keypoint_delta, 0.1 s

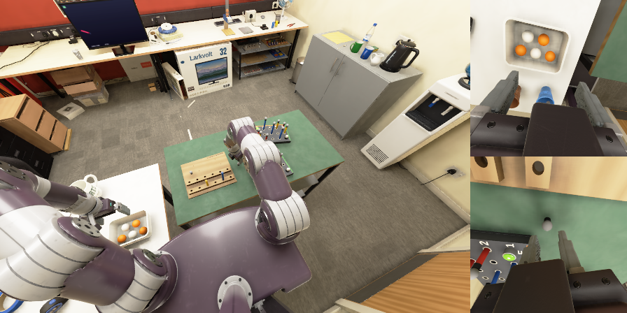R 27 889 564, 21 97 9, -62 7 78, 32. L -513 716 168, 0 100 0, 92 0 38, 94. Base. Camera 1706, 0 83 55, 100 0 0

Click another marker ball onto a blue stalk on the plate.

R520497510467506479469504480 L500500500501500500501500500 B500500500
